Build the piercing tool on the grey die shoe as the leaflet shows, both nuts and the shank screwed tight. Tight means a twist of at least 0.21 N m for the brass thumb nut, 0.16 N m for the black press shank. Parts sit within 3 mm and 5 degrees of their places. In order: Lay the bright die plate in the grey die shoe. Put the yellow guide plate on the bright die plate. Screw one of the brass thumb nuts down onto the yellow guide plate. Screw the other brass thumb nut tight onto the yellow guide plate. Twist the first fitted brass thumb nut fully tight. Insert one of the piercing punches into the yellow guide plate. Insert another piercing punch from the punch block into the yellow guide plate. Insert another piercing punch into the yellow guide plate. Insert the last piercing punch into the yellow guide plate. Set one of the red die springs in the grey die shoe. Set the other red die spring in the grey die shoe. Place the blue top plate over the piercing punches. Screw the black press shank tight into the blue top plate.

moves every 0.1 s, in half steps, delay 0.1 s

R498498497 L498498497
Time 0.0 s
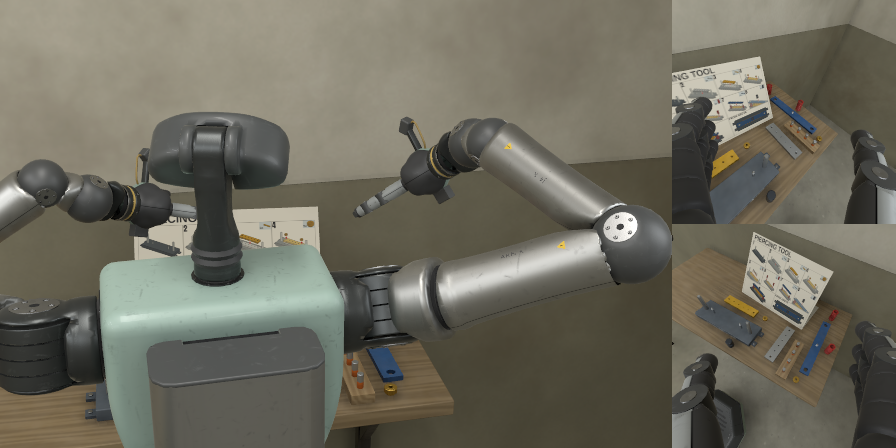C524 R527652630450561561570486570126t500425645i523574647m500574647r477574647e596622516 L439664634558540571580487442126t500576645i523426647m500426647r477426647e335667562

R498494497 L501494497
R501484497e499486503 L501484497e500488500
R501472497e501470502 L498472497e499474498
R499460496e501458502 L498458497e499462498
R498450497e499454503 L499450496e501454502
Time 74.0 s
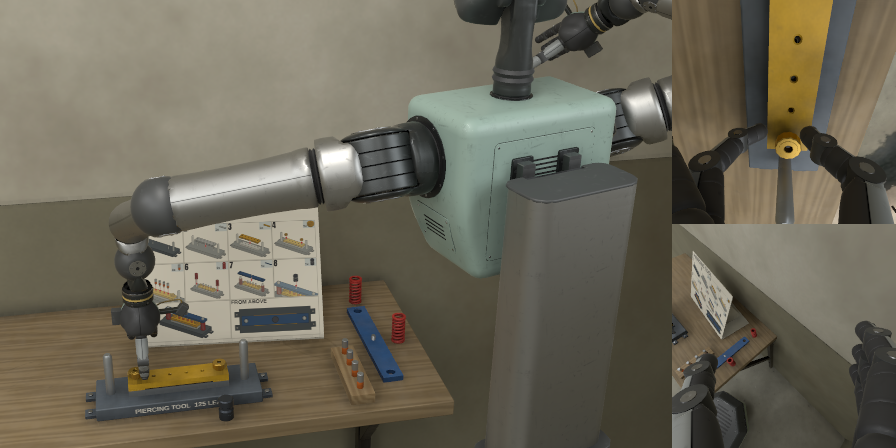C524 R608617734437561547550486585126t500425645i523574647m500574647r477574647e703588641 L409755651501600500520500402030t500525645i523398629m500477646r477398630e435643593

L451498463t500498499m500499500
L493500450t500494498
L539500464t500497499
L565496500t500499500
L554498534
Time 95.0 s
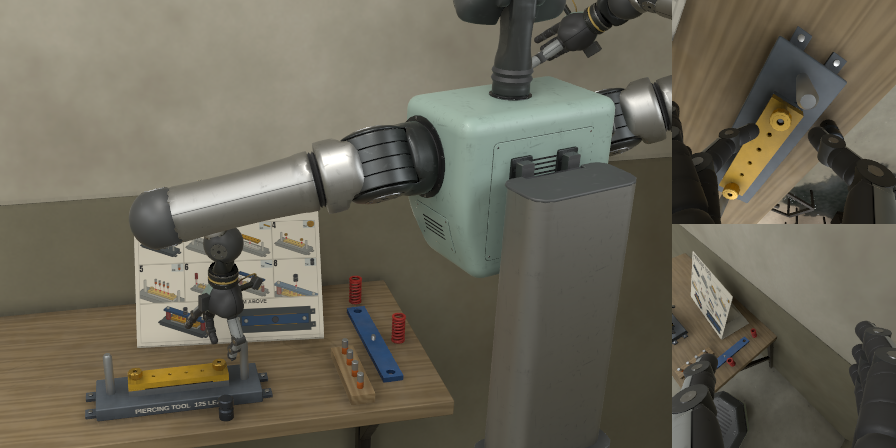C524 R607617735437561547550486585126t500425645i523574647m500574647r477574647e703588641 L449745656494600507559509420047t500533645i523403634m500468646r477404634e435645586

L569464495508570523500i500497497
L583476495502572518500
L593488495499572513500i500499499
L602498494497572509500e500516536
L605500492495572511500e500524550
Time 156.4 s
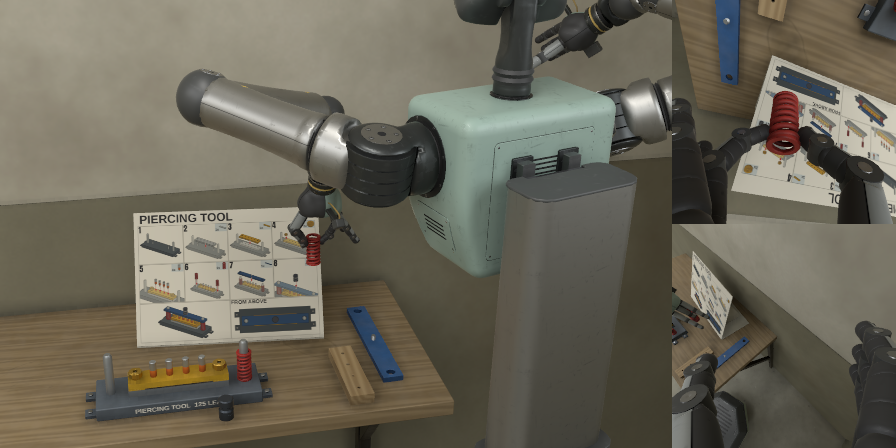C524 R608617735437561547550486585126t500425645i523574647m500574647r477574647e703588641 L491708697488595529409501458023t500521644i523411640m500480646r477421645e446612636

L434500388497480499500e459502395
L424500394498478501500e460506380
L413498407498476501500
L399500418498476501500
L391500434498476501500
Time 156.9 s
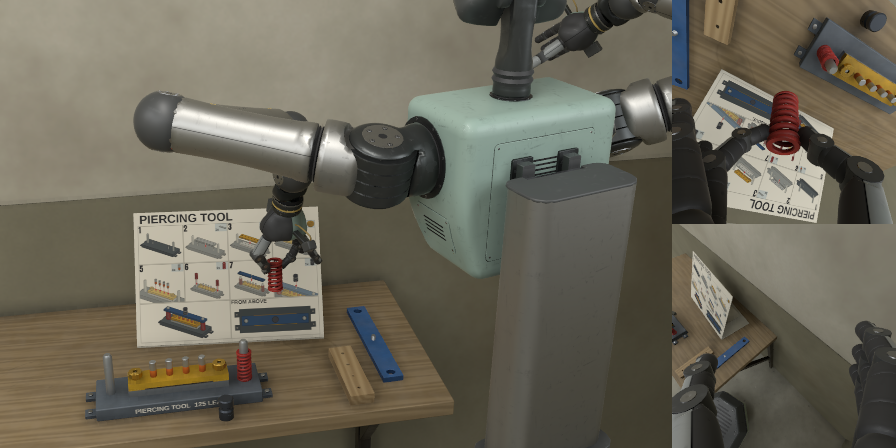C524 R608617735437561547550486585126t500425645i523574647m500574647r477574647e703588641 L472708669482595524420500440023t500521644i523411640m500480646r477421645e434614605

L381500448499476503500
L378498459501476502500e507520403
L380498465501478502500e511514423
L377498467499478503500
L377498467499476503500
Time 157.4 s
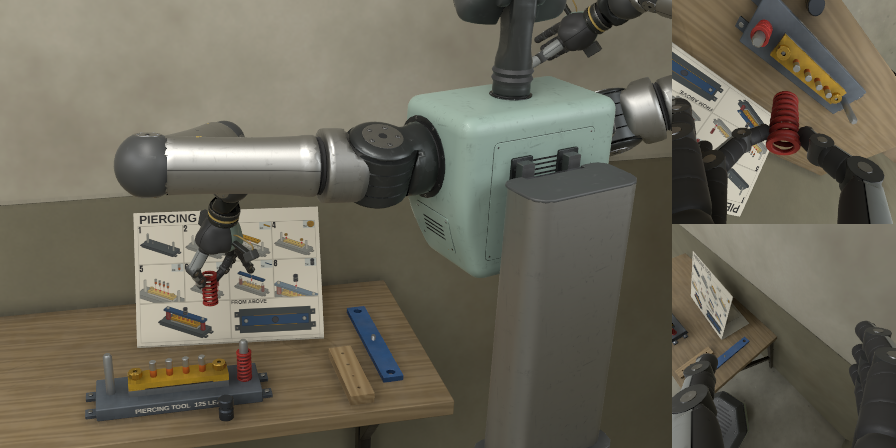C524 R607617735437561547550486585126t500425645i523574647m500574647r477574647e703587642 L440709656477595520434500425023t500521644i523411640m500480646r477421645e434620575

L378498466502476503500
L376502465502478503500
L382510468502478503500
L388528469502478503500
L407548476503482505500
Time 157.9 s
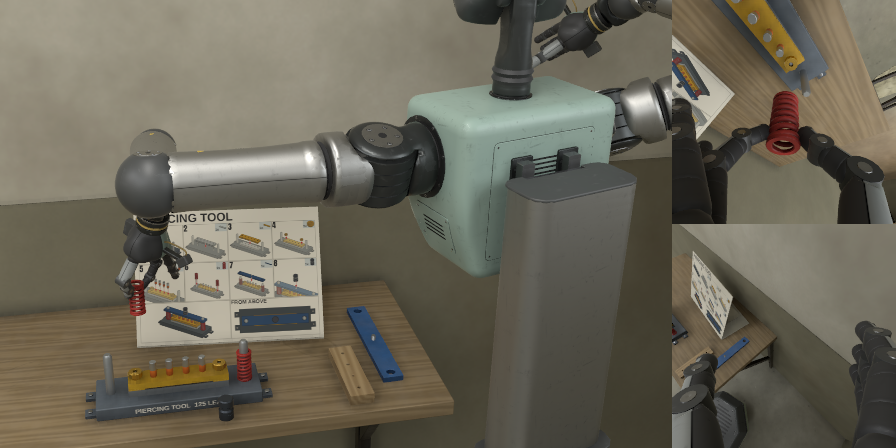C524 R607617734437561547550486585126t500425645i523574647m500574647r477574647e703588642 L406710647472595515452500412023t500521644i523411640m500480646r477421645e436623566

L448566487
L484574494e491506526
L503562501
L506538501501500502500
L506518498
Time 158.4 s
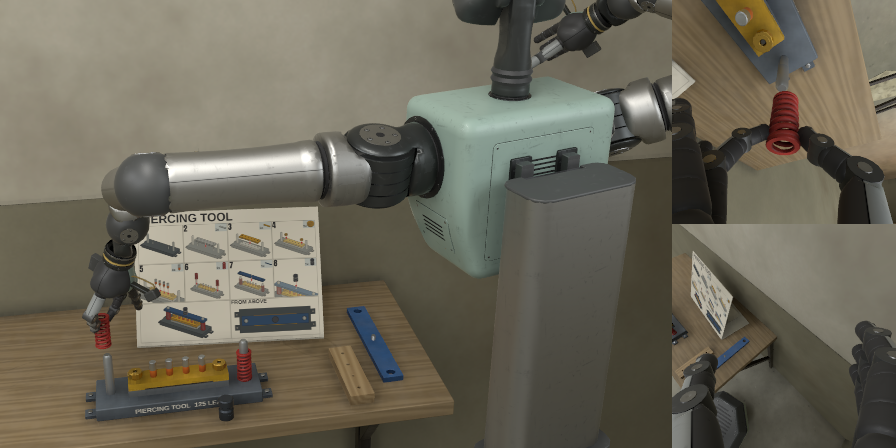C524 R607617735437561547550486585126t500425645i523574647m500574647r477574647e703588642 L392727644469594514459500409023t500521644i523411640m500480646r477421645e435625570

hold
hold
hold
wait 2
L504498502
L507496503
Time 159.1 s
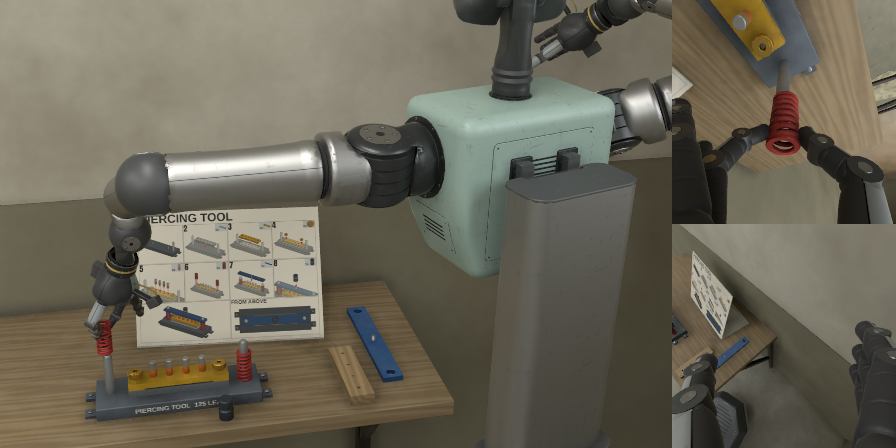C524 R607617735437561547550486585126t500425645i523574647m500574647r477574647e703588642 L393730644469594514459500409023t500521644i523411640m500480646r477421645e435625571

hold
hold
hold
L499504498502500499500
L499512498503500498500
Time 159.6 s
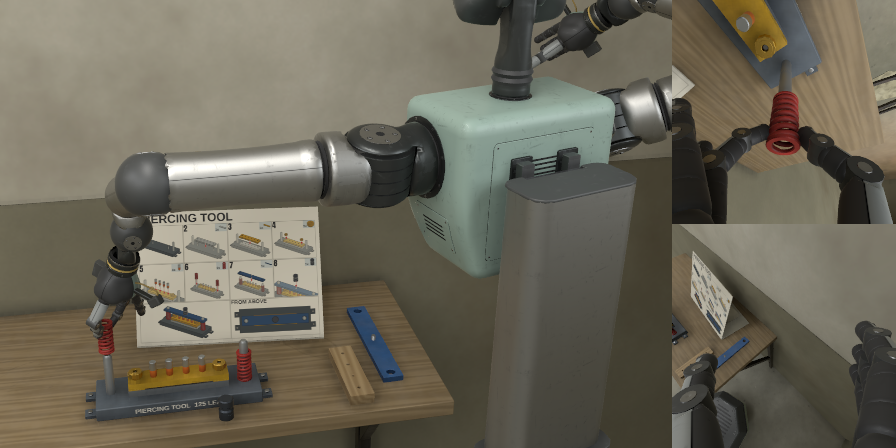C524 R607617735437561547550486585126t500425645i523574647m500574647r477574647e703588642 L393729644469594514459500409023t500521644i523411640m500480646r477421645e435625571

L502514499
L502514499
L503518501
L502524499
L502534499
